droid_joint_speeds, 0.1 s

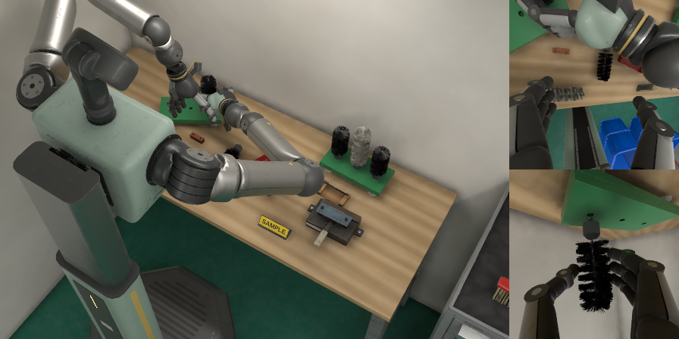R joints 53 32 -85 99 -9 -15 -29, 567 110 124, 44 79 -43, -87 49 2, 44, tips 0 -31 144, 23 28 146, 0 31 147, -23 30 147. L joints 115 30 -114 128 -54 7 -82, 404 40 223, 1 -26 -97, 1 -97 26, 121, tips 0 70 144, 23 -68 146, 0 -68 147, -23 -68 146. Torso joints 785. Base. Camera -534 -845 1696, 47 34 -81, 55 -83 -3

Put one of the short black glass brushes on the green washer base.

[-0.02, 0.00, -0.01, -0.02, 0.02, 0.02, -0.02, 0.76, 0.000, 0.000, 0.000, 0.000, 0.000, 0.000, 0.000, 0.000, 0.000, 0.000, 0.000, 0.000, 0.00, 0.00, 0.00, 0.00, 0.00, 0.00, 0.00, 0.04, 0.000, 0.000, 0.000, 0.000, 0.000, 0.000, 0.000, 0.000, 0.000, 0.000, 0.000, 0.000, 0.000, 0.000, 0.000, 0.00]
